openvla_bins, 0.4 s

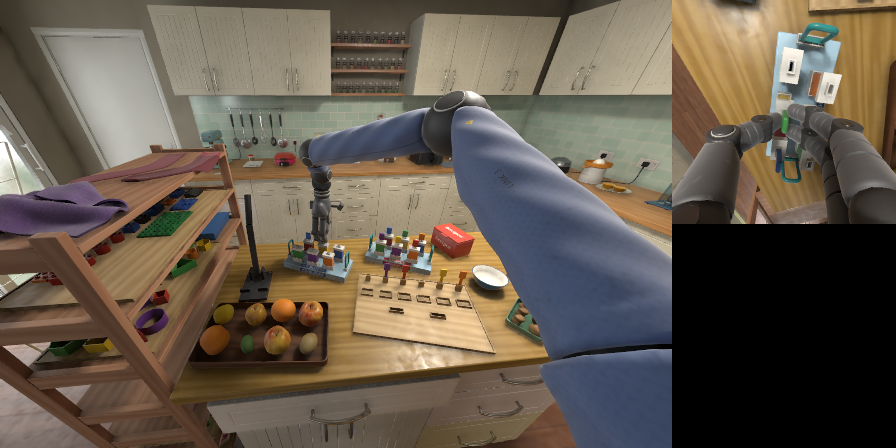R -53 52 929, 0 89 46, -28 44 -85, 3, tips 0 -13 176, 15 13 178, -15 12 178. Base. Head -5 30. Camera 640, 0 -87 -50

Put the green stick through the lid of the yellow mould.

128 127 127 128 128 128 15 128 120 131 128 135 130 128 136 130 128 128 128 128 128
